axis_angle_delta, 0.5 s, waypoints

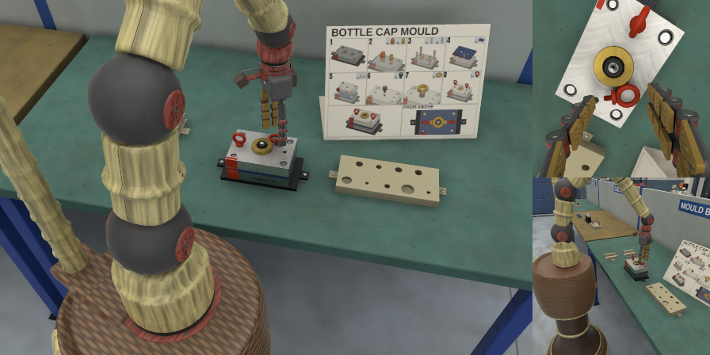R 523 118 984, -3 -3 -100, 57 82 -4, 66. Base. Camera -203 -402 1807, 53 40 -75, 59 -81 -2

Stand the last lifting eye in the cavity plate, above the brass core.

position: 0.1 -0.1 -2.1; rotation: -0.11 0.15 0.98 0.5
base: 0.0 0.0 0.0
